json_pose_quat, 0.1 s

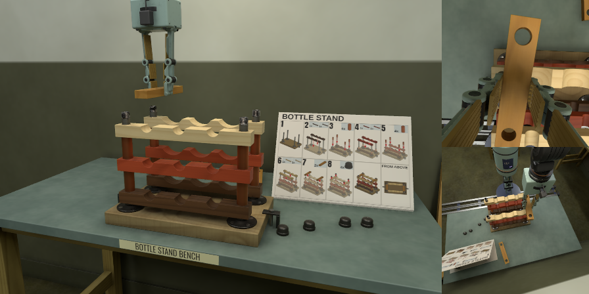R 827 20 359, 2 -1 -100, -10 -100 0, 39. Base. Camera -90 -447 412, 93 28 -23, 29 -96 0
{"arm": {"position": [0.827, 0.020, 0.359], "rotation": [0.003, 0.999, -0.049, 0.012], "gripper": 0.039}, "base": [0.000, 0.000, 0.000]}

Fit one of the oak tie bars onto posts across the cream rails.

{"arm": {"position": [0.779, 0.036, 0.357], "rotation": [0.000, 1.000, -0.016, 0.000], "gripper": 0.029}}
